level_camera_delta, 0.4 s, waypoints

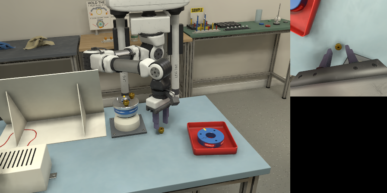R 40 542 846, 0 100 1, -70 0 -72, 42. Base. Camera 588, -2 45 89, 100 4 0

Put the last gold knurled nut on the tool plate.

R500527501500500500500
